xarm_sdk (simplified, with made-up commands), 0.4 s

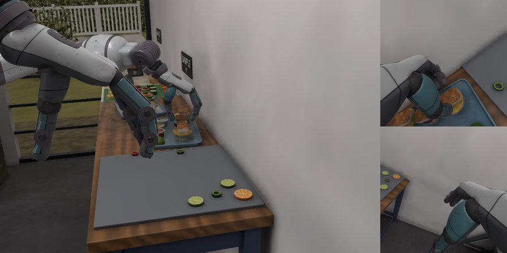R 582 -329 312, 1 0 -100, 100 0 1, 119, tips 21 -14 152, 30 130 154, 6 130 155. L 750 460 99, 0 0 -100, -100 -2 0, 51, tips 21 -22 153, 34 -94 154, 9 -94 155. Camera 679 -806 496, 7 94 -33, 100 -9 -3
right.set_servo_cartesian([582.1, -328.8, 312.1, 179.3, -0.1, 90.1])
right.set_gripper_position(850)
right.move_thumb(21.3, -13.6, 151.9)
right.move_index(29.9, 129.6, 153.6)
right.move_middle(5.8, 130.3, 154.5)
left.set_servo_cartesian([750.4, 460.1, 98.5, 179.9, -0.1, -89.0])
left.set_gripper_position(367)
left.move_thumb(21.3, -22.3, 153.3)
left.move_index(33.9, -94.1, 154.4)
left.move_middle(9.4, -94.2, 154.7)

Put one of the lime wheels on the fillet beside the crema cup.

right.set_servo_cartesian([582.1, -329.0, 312.3, 179.3, -0.1, 90.1])
right.move_thumb(21.2, -13.5, 151.9)
right.move_index(30.0, 129.5, 153.6)
left.set_servo_cartesian([751.6, 385.2, 142.8, 179.9, 0.2, -89.9])
left.set_gripper_position(371)
left.move_thumb(21.5, -22.6, 153.4)
left.move_index(33.9, -93.7, 154.3)
left.move_middle(9.3, -93.9, 154.6)
